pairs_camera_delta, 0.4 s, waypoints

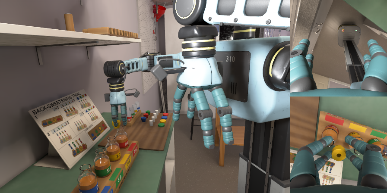R -104 104 797, 7 97 25, 6 25 -97, 23, tips 19 -19 131, 19 20 131, -19 22 131, -19 -21 131. L 106 56 377, 6 97 24, -26 -22 94, 112, tips 19 66 131, 19 -66 131, -19 -66 131, -19 66 131. Base. Camera 485, -6 -97 -25

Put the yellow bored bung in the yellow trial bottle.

R: position x=-14 y=+26 z=-60 rotation rx=-0.5 ry=-0.1 rz=+0.3 grip=+1 thumb thumb_x=+0 thumb_y=+0 thumb_z=+0 index index_x=+0 index_y=+1 index_z=+0 middle middle_x=+0 middle_y=-12 middle_z=-4 ring ring_x=+0 ring_y=+12 ring_z=-3 | L: position x=+0 y=+0 z=-1 rotation rx=+0.1 ry=+0.0 rz=+0.0 | base forward=+0 left=+0 turn_left=+0.1
